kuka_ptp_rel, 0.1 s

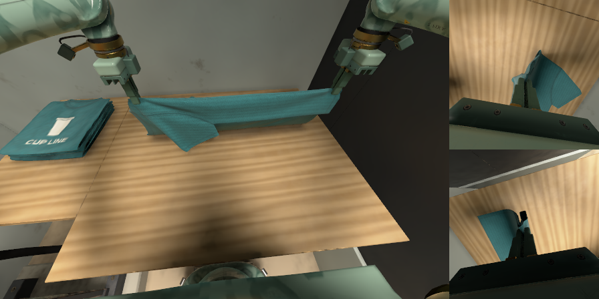R joints 124 48 -109 68 142 -113 -35, 596 -396 227, 1 1 -100, -100 1 -1, 3. L joints 118 33 -99 74 141 -115 -11, 601 222 226, 0 0 -100, 100 0 0, 4. Torso joints 238. Base. Head -5 52. Camera 185 -7 485, 61 -5 -79, -9 -100 0

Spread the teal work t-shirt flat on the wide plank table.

R: PTP_REL {A1 0.05, A2 -1.60, A3 0.26, A4 -2.98, A5 0.93, A6 -1.28, A7 -0.61}
R: GRIP(2.8)
L: PTP_REL {A1 0.37, A2 -1.35, A3 0.12, A4 -2.98, A5 0.91, A6 -1.25, A7 -0.86}
L: GRIP(2.5)
